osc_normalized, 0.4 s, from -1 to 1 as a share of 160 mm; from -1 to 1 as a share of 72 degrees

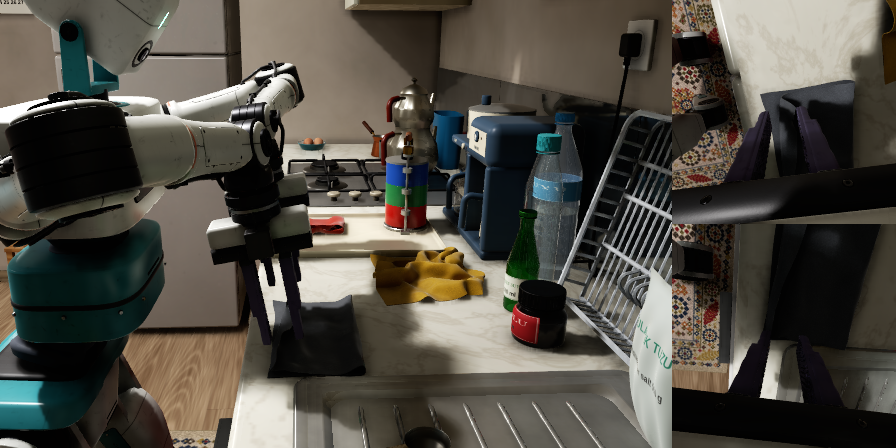R 357 -208 62, 17 0 -98, 98 0 17, 32. L 353 -2 62, 16 0 -99, 99 1 16, 32. Base. Camera 389 -973 446, 5 96 -29, 100 -5 0

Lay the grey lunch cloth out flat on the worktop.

[0.085, -0.066, 0.178, 0.003, 0.051, 0.003, 0.36, 0.092, 0.007, 0.151, -0.001, 0.044, -0.002, 0.40, 0.000, 0.000, 0.000]
